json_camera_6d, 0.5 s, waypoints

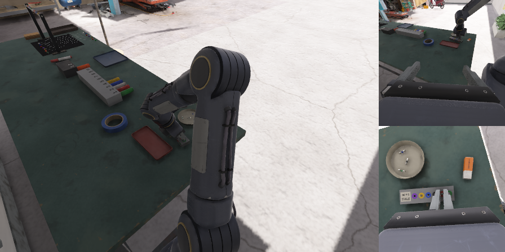R -34 38 804, 37 46 81, 56 58 -59, 8. L -409 198 359, 34 -31 89, 91 36 -22, 110. Camera 630, 0 -71 -70
{"right": {"position": [-0.034, 0.038, 0.804], "rotation": [0.739, -0.672, 0.041, 0.561, 0.581, -0.589], "gripper": 0.008}, "left": {"position": [-0.409, 0.198, 0.359], "rotation": [0.251, -0.879, -0.406, 0.906, 0.360, -0.220], "gripper": 0.110}}

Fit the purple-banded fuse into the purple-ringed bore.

{"right": {"position": [-0.030, 0.031, 0.789], "rotation": [0.748, -0.661, 0.057, 0.562, 0.584, -0.586], "gripper": 0.009}, "left": {"position": [-0.409, 0.198, 0.359], "rotation": [0.251, -0.878, -0.407, 0.906, 0.361, -0.219], "gripper": 0.110}}
